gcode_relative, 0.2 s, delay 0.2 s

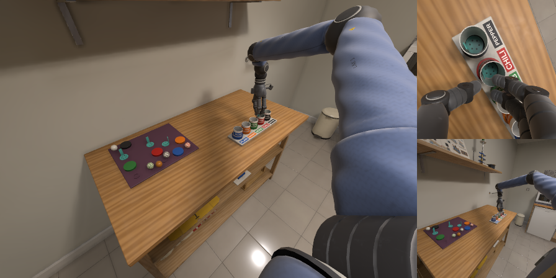R 833 -701 97, -12 -5 -99, -96 27 10, 17, tips 0 -21 176, 15 19 178, -15 18 178. Base. Head -24 40. Camera 135 -43 627, 70 -31 -65, -41 -91 0

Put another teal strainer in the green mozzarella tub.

G91 G1 X0.7 Y1.2 Z8.1 A0.0 B0.0 C0.0 S19.6
